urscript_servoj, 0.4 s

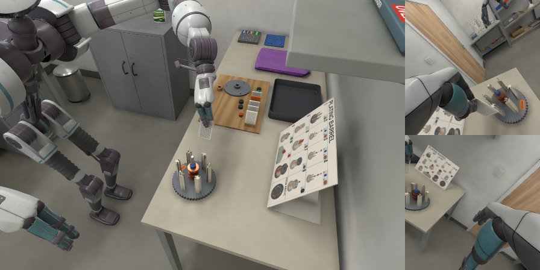R joints 26 66 36 129 72 -98 23, 515 -496 339, 0 0 -100, 100 0 0, 119, tips 21 -14 152, 30 130 154, 6 130 155. L joints 130 41 -106 102 107 -34 -22, 756 6 258, 18 -12 -98, -28 94 -17, 0, tips 21 -50 152, 25 -67 155, 8 -56 78. Torso joints 443. Base. Camera 915 -585 844, -20 65 -73, 96 27 -2
servoj([0.4563, 1.1527, 0.6200, 2.2470, 1.2642, -1.7154, 0.4017]) # right
rq_move(0) # right
set_thumb([0.021, -0.014, 0.152]) # right
set_index([0.030, 0.130, 0.154]) # right
set_middle([0.006, 0.130, 0.155]) # right
servoj([2.2740, 0.7201, -1.8584, 1.7751, 1.8702, -0.5947, -0.3866]) # left
rq_move(255) # left
set_thumb([0.021, -0.050, 0.152]) # left
set_index([0.025, -0.067, 0.155]) # left
set_middle([0.008, -0.056, 0.078]) # left
set_torso([0.443])
set_base([0.000, 0.000, 0.0000])

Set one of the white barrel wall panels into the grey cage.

servoj([0.4561, 1.1509, 0.6211, 2.2486, 1.2639, -1.7153, 0.4023]) # right
servoj([2.2889, 0.6455, -1.8947, 1.7988, 1.7874, -0.5420, -0.2419]) # left
set_thumb([0.027, -0.082, 0.137]) # left
set_index([0.031, -0.035, 0.138]) # left
